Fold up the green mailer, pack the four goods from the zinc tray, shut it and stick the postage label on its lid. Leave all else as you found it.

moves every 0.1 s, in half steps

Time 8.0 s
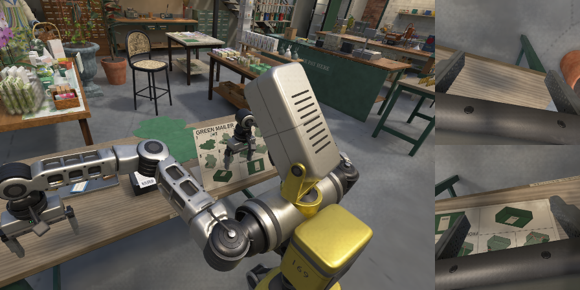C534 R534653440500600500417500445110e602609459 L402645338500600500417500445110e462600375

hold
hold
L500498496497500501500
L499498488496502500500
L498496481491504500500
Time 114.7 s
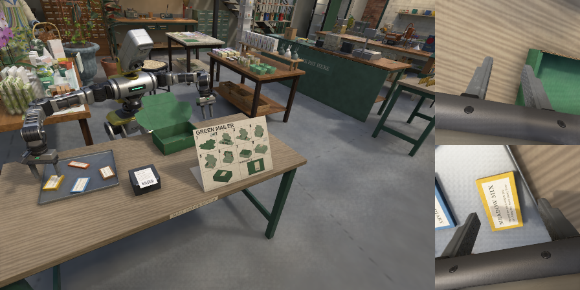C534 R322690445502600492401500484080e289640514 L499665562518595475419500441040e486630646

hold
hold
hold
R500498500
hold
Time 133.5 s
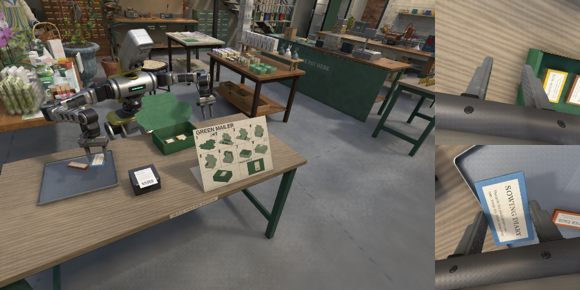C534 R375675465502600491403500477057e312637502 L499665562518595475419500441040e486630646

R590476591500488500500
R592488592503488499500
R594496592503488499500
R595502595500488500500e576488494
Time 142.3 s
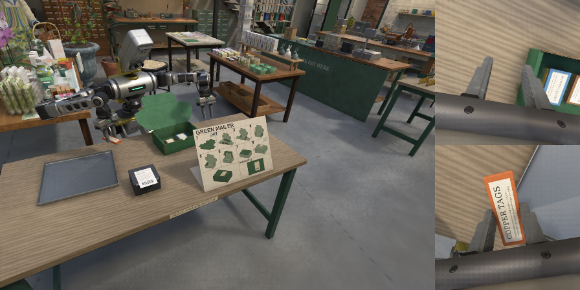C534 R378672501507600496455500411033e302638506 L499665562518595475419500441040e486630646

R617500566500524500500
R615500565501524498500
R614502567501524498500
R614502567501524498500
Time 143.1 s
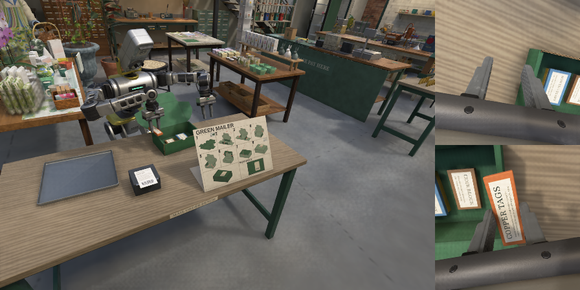C534 R428672530505600494426499432033e358634503 L499665562518595475419500441040e486629646

R614502564499524497500e614484558
R593522552499518497500
R554552530501510498500
R522578510501506498500
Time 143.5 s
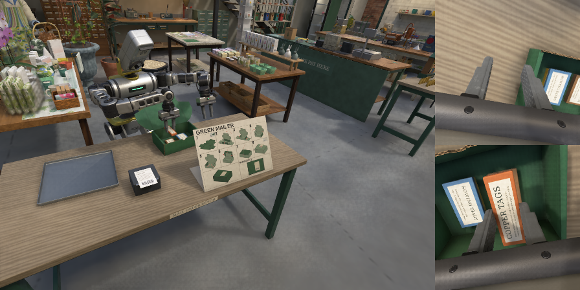C534 R445680539505600493419500441033e377634513 L499665562518595475419500441040e486630646

R506588501
R500576500
R498554499
R498528499
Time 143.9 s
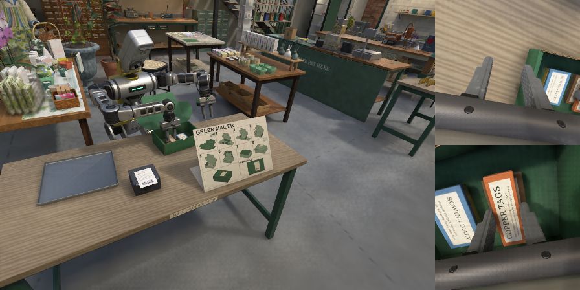C534 R445694539505600493419500442033e377642513 L499665562518595475419500441040e486630646

R500510500
R500502500
hold
hold
R500500500500500500513
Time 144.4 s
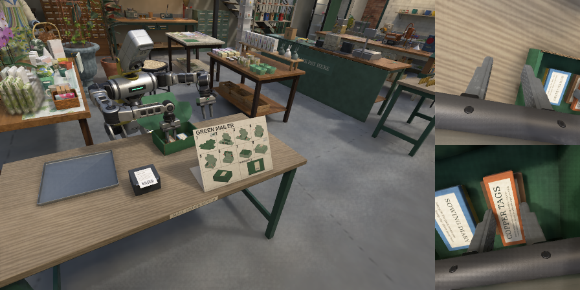C534 R445695539505600493419500442033e377643513 L499665562518595475419500441040e486630646

hold
hold
hold
R500476500
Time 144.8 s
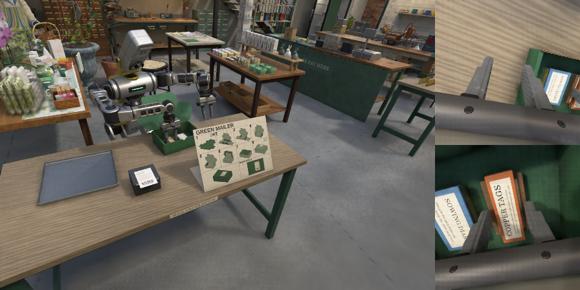C534 R445694539505600493419500442046e377643513 L499665562518595475419500441040e486630646

R500434500
R514412502498500499500
R537418506494500495500
R562432509490500493500
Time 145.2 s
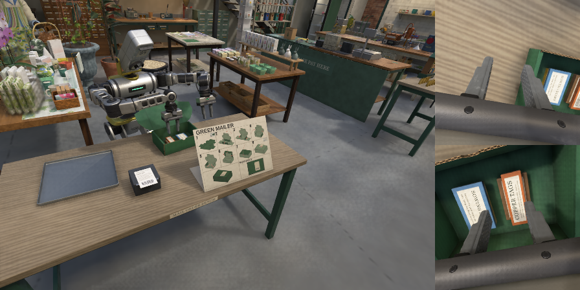C534 R450677540508599490419500442046e380634516 L499665562518595475419500441040e486630646

R582444514486500491500
R569460513486500491500
R535482505
hold
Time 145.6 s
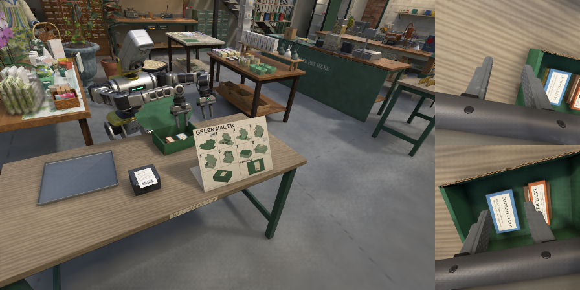C534 R462671542511598483419499442046e389628525 L499665562518595475419500441040e486630646

hold
hold
hold
R448498489520510496520 L493496525494492517526
R395494479539520492500 L488490550489484537500
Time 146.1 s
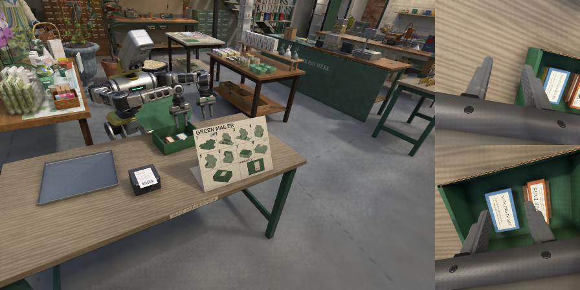C534 R458671541512598488417503444057e385629521 L498665564514596474421495439042e486631648

R371490473544524490500 L484486559486482544500
R372490476546524491500 L484486559485482546500
R374488476548524492500 L483486560487482547500
R372488476547524493500 L484484559488482545500
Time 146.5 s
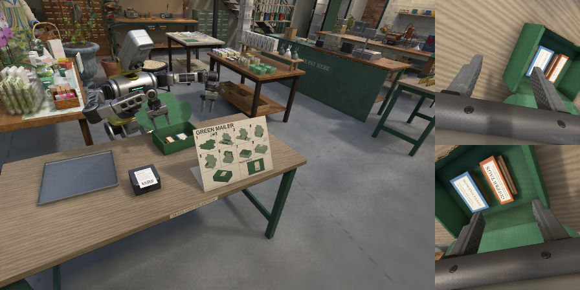C534 R431668536521596518410527465066e355639502 L495662577486592464437464432066e486635663

R373488474547524493500 L484484557488482545500
R375486475546524491500 L486484558486482544500
R378484478546524491500 L484484559485482546500
R384484483548524492500 L478482561487482547500
